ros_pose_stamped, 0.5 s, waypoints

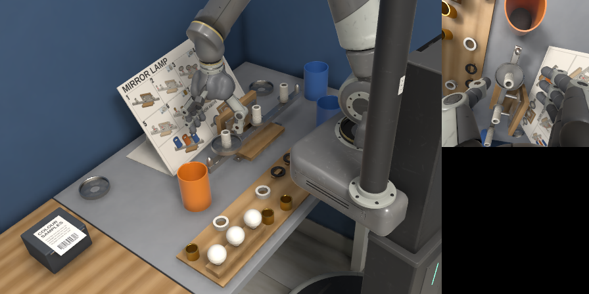R 440 134 164, 2 1 -100, 91 42 3, 101, tips 0 -63 176, 30 60 178, 0 61 178, -30 60 178. Base. Camera -428 796 948, 62 -48 -62, -66 -74 -9
pose: {position: {x: 0.4399, y: 0.1344, z: 0.1638}, orientation: {x: 0.539, y: 0.842, z: 0.010, w: 0.007}}
gripper: {position: 0.1012}
thumb: {thumb_x: 0.0000, thumb_y: -0.0631, thumb_z: 0.1758}
index: {index_x: 0.0303, index_y: 0.0597, index_z: 0.1782}
middle: {middle_x: 0.0000, middle_y: 0.0613, middle_z: 0.1783}
ring: {ring_x: -0.0303, ring_y: 0.0596, ring_z: 0.1779}
base: {forward: 0.0000, left: 0.0000, turn_left: 0.000}

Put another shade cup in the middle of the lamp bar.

pose: {position: {x: 0.5098, y: 0.3254, z: 0.1531}, orientation: {x: 0.467, y: 0.884, z: 0.009, w: 0.003}}
gripper: {position: 0.1015}
thumb: {thumb_x: 0.0000, thumb_y: -0.0641, thumb_z: 0.1757}
index: {index_x: 0.0303, index_y: 0.0613, index_z: 0.1781}
middle: {middle_x: 0.0000, middle_y: 0.0611, middle_z: 0.1783}
ring: {ring_x: -0.0303, ring_y: 0.0611, ring_z: 0.1777}
base: {forward: 0.0001, left: 0.0000, turn_left: 0.000}
